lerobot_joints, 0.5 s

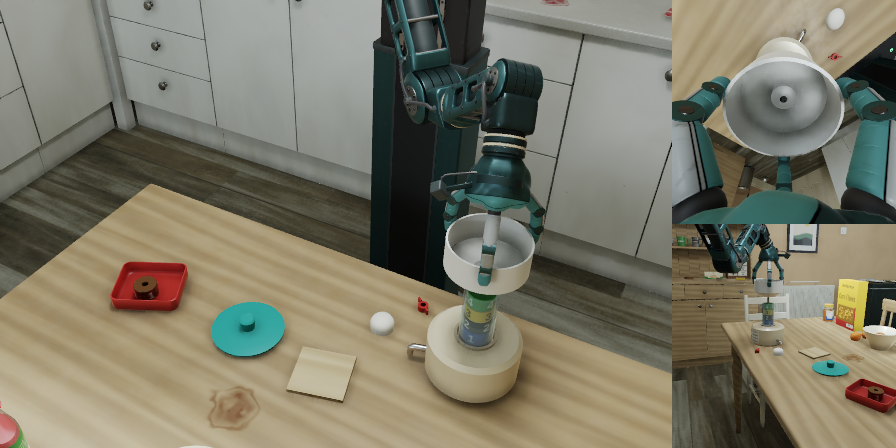R joints -54 33 95 -21 -93 -153, 407 383 287, 0 0 -100, -94 -33 0, 126, tips 0 -73 153, 61 35 153, -61 35 153. Torso joints 766. Camera 1231 670 1009, -64 -44 -63, -56 83 -1
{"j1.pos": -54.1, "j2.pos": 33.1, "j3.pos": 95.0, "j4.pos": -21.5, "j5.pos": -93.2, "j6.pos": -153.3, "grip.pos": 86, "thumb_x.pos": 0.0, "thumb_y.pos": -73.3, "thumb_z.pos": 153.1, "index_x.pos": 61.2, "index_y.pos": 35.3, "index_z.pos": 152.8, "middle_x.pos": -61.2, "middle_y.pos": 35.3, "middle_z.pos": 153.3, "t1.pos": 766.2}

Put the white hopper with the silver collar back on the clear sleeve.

{"j1.pos": -54.1, "j2.pos": 31.4, "j3.pos": 93.2, "j4.pos": -21.4, "j5.pos": -89.9, "j6.pos": -152.0, "grip.pos": 75, "thumb_x.pos": 0.0, "thumb_y.pos": -62.0, "thumb_z.pos": 154.7, "index_x.pos": 45.0, "index_y.pos": 25.8, "index_z.pos": 154.7, "middle_x.pos": -48.3, "middle_y.pos": 25.4, "middle_z.pos": 155.2, "t1.pos": 766.3}
